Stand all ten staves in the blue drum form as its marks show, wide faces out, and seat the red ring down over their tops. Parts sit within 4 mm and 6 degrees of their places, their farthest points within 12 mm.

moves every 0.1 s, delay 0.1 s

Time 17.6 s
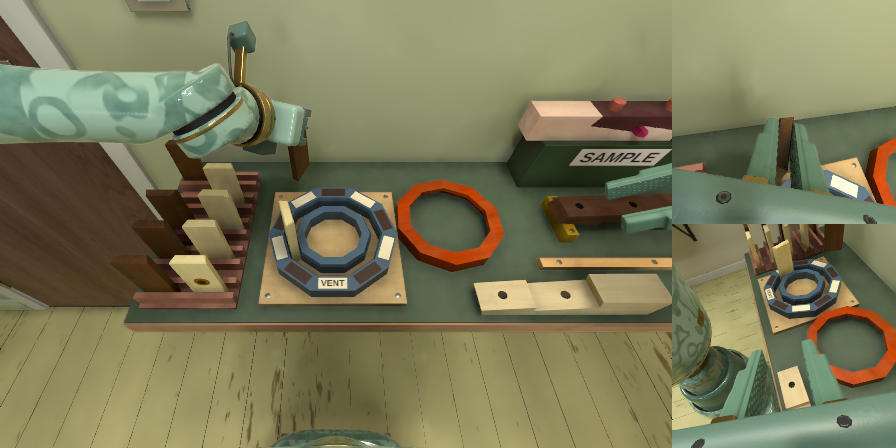C554 R574561300417555512514500599034e631570234 L485575359528558577594500466012e400532298 E500554

L508500491499484501500e544463510
L517502486499481501500e554480512
L527502481499476501500e572481511
L535502474500475500500e583479504
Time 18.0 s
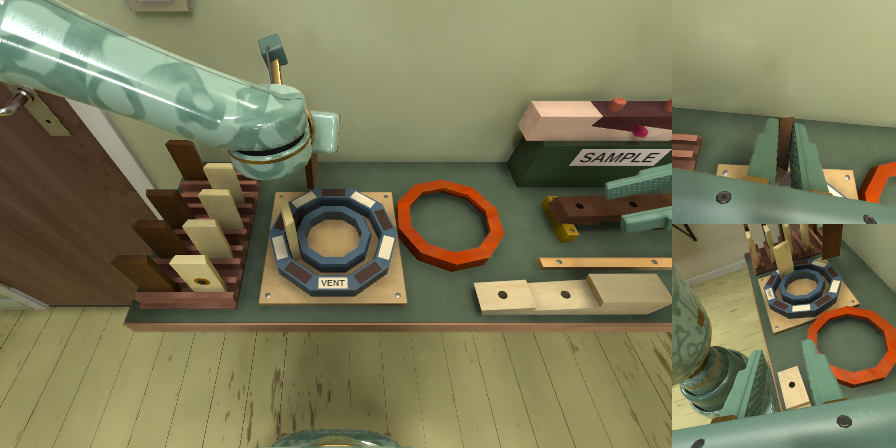C554 R574561300417555512514500599034e632570234 L491575354506558581600500493012e421513303 E500554

L537504468500477500500e583483495
L536506465500481501500e575492490
L534507465499487501500
L529506471499491500500
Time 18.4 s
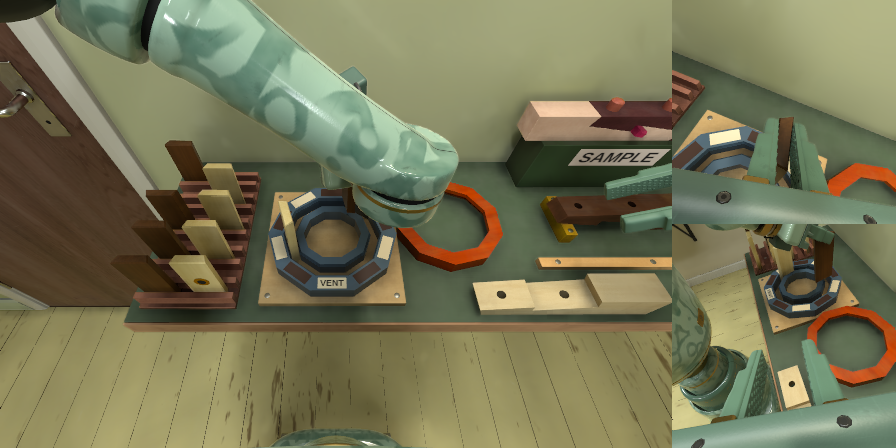C554 R574561300417555512514500599034e631570234 L507577341480557579597500524012e455506302 E500554

L521505479500494500500
L511502488500497500500
hold
L500500500
